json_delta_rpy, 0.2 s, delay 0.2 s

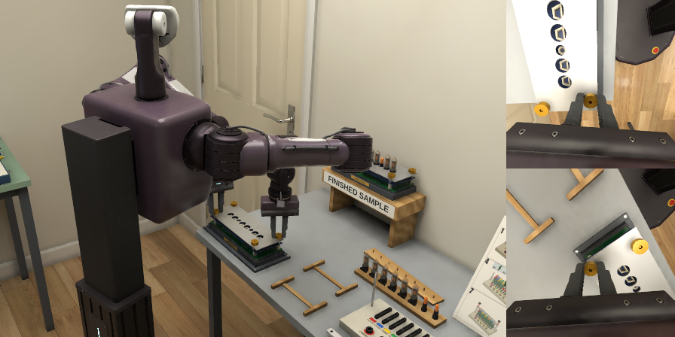R 394 -142 888, 0 0 -100, -68 73 0, 20. L 381 107 887, 0 0 -100, -92 39 0, 22. Base. Camera -716 -944 1741, 70 57 -42, 63 -77 1

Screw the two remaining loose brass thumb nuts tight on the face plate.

{"right": {"position": {"x": -0.4, "y": 0.4, "z": 0.0}, "rotation": {"roll": -0.1, "pitch": 0.0, "yaw": -12.0}, "grip": 0.29}, "left": {"position": {"x": -0.4, "y": -0.1, "z": 0.0}, "rotation": {"roll": 0.4, "pitch": -0.3, "yaw": -12.2}, "grip": 0.33}}
